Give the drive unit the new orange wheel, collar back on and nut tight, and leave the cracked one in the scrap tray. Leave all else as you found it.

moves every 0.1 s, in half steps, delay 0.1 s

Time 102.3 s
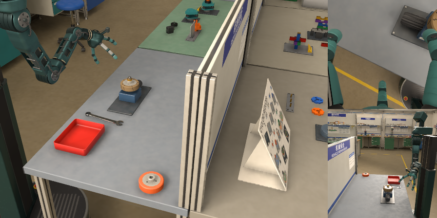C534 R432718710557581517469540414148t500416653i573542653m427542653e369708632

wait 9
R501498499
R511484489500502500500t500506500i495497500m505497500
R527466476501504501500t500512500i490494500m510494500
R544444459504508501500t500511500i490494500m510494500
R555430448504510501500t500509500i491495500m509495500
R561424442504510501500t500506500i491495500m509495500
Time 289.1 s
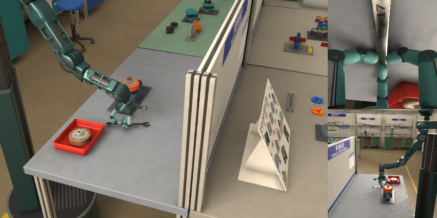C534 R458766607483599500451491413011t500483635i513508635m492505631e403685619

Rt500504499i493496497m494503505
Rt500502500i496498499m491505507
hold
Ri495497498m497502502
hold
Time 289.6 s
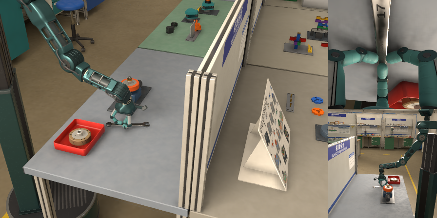C534 R458765607483599500451492413013t500483635i514508636m490506633e403685619

Rt500502499m499500500
Ri496498498
R499502501
R500494503
R500480503500500500500i495498498m499501501
R499464501500500497500
R497450500500500494500
R497442500t500504498i494497497m500500501
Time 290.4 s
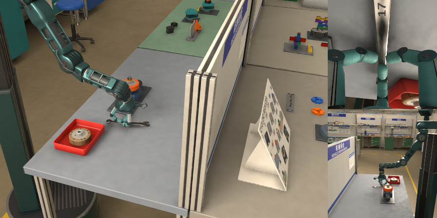C534 R458762607484599500451492413014t500482636i513508637m489506633e401686620

R500460500500500497500
R501484501
hold
hold
R507482524499496496500
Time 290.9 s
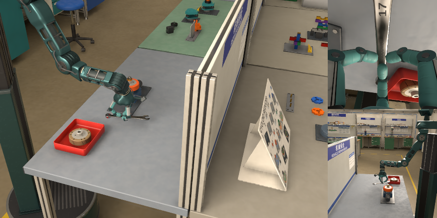C534 R457754608486599500451493413014t500482637i513508638m489506633e398688622

R514462551499490493500
R520448576499486490500
R526442590499484487500
R528442599499484487500
R531444599500484489500
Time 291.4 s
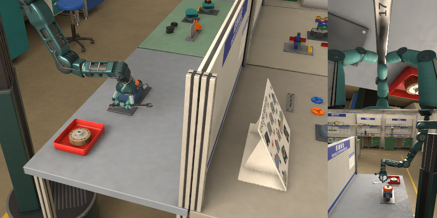C534 R462744622493600497459495409014t500482637i513508638m489506633e396690628

R531446599501484490500
R531448599504484493500
R531452602504484496500
R533454603503484497500
R531458605503486500500
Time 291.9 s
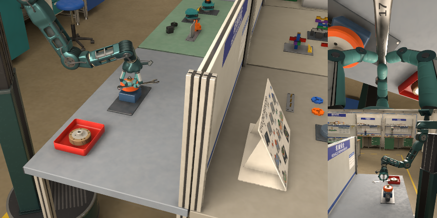C534 R470730648501600498472498404014t500482637i513508638m489506633e401689637

R531464602504488501500
R526478585503490500500
R519492561503494497500
R510504533
R501508510504498496500
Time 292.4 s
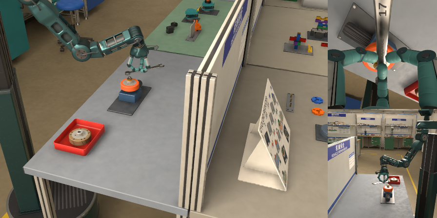C534 R477723672501600499482500402014t500482637i513508638m489506634e410683646

R499508499
hold
hold
hold
R500504500500500494500
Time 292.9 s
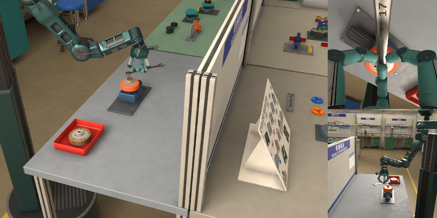C534 R477725673503600501483502401014t500482637i513508638m489506633e409683646

R499508501503500492500
R497512500503500492500
R497512500503500494500
R500510500501500496500t500505497i494497496m499499501
R500510500
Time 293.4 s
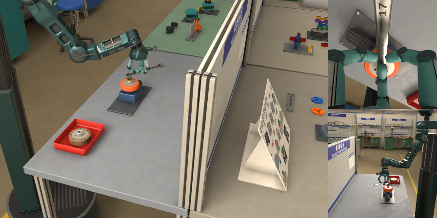C534 R477727673508600503483504402014t500482637i513508638m489506633e406685645

R501508499500500497500
R500504497
Rm499499502
R500500497501500499500m498500502
R503502497m498500502
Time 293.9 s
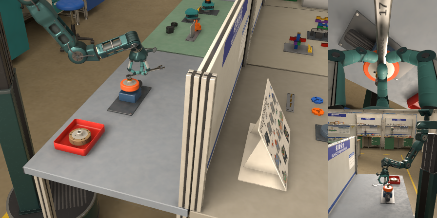C534 R478729673510599503483505402013t500482637i513508638m489506633e405686645

Rm498500502
R504500501m498500502
R504500504m498500503
R507502504500498500500i494496495m498500503
R506504503499498501500m497500503
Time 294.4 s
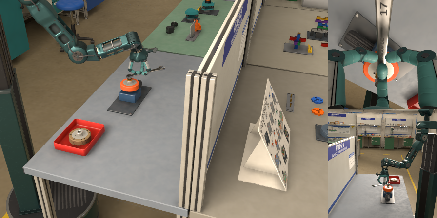C534 R478729673510599504483505402013t500482637i513508638m490506633e405686645

R504504504499496501500m498500502
R503506506499494501500t500505496m497500503
R506508500499502504500m497500503
R507508496500510506500m497500503
R504510499497504506500m497500503
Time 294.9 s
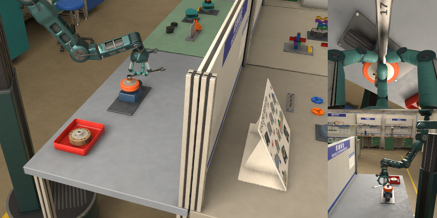C534 R479730673507600502485503401013t500482637i513508638m490506633e408684646

R501508504499494504500m497500503
R500508503499496504500
R500506497499504504500
R499504499
R497502500500500500500
